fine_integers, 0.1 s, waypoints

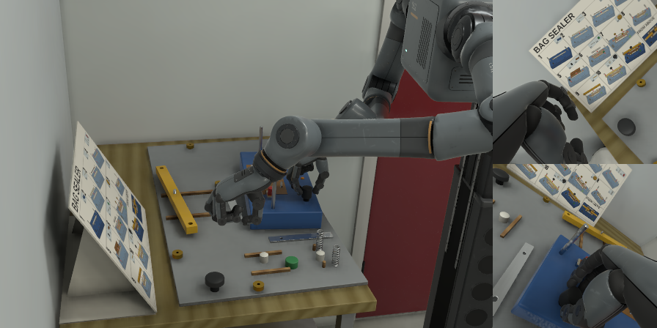R 367 40 98, 0 -1 -100, 100 -5 0, 24, tips 17 26 124, 25 67 125, 6 67 124, -14 43 56. L 560 402 209, -1 0 -100, -100 0 1, 14, tips 17 -25 107, 26 -67 109, 6 -43 75, -13 -40 66. Base. Camera 591 1430 840, -4 -90 -44, -100 3 3
36685,3997,9759,22725,21667,-114,2427,1709,2602,12354,2529,6661,12506,560,6699,12444,-1355,4269,5612,56000,40152,20884,22124,-22197,-48,1399,1705,-2492,10730,2584,-6749,10905,560,-4332,7507,-1312,-4031,6642,0,0,0

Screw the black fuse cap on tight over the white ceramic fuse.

36781,4070,9840,14080,28117,-35,2705,1738,2459,12350,2515,6815,12497,560,6732,12443,-1355,4169,5968,56021,40179,20797,22214,-22091,-54,1454,1710,-2436,10733,2559,-6693,10900,560,-4382,7338,-1330,-4008,6623,-2,-1,0
